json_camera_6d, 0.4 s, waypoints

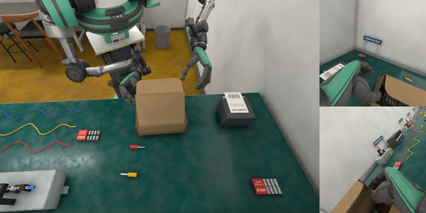R -97 -27 596, 46 82 -34, -88 37 -30, 0, tips 15 37 124, 21 52 125, 4 51 126, -12 48 122, -28 49 110. L 120 -99 584, -52 83 21, -68 -54 50, 54, tips 15 -12 124, 21 -81 125, 4 -81 125, -13 -81 122, -27 -84 109. Base. Camera 606, -1 -58 -81
{"right": {"position": [-0.097, -0.027, 0.596], "rotation": [0.120, -0.441, -0.889, -0.880, 0.367, -0.301], "gripper": 0.000, "thumb": [0.015, 0.037, 0.124], "index": [0.021, 0.052, 0.125], "middle": [0.004, 0.051, 0.126], "ring": [-0.012, 0.048, 0.122], "little": [-0.028, 0.049, 0.110]}, "left": {"position": [0.120, -0.099, 0.584], "rotation": [-0.528, -0.117, -0.841, -0.675, -0.543, 0.499], "gripper": 0.054, "thumb": [0.015, -0.012, 0.124], "index": [0.021, -0.081, 0.125], "middle": [0.004, -0.081, 0.125], "ring": [-0.013, -0.081, 0.122], "little": [-0.027, -0.084, 0.109]}, "base": [0.000, 0.000, 0.000]}

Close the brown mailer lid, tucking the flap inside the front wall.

{"right": {"position": [-0.095, -0.025, 0.598], "rotation": [0.125, -0.437, -0.891, -0.875, 0.375, -0.306], "gripper": 0.000, "thumb": [0.014, 0.057, 0.116], "index": [0.020, 0.041, 0.121], "middle": [0.005, 0.044, 0.122], "ring": [-0.012, 0.046, 0.120], "little": [-0.028, 0.049, 0.110]}, "left": {"position": [0.117, -0.091, 0.551], "rotation": [-0.785, 0.036, -0.618, -0.432, -0.747, 0.506], "gripper": 0.054, "thumb": [0.015, -0.013, 0.124], "index": [0.021, -0.081, 0.125], "middle": [0.004, -0.081, 0.125], "ring": [-0.013, -0.082, 0.121], "little": [-0.027, -0.084, 0.109]}, "base": [0.000, 0.000, 0.000]}
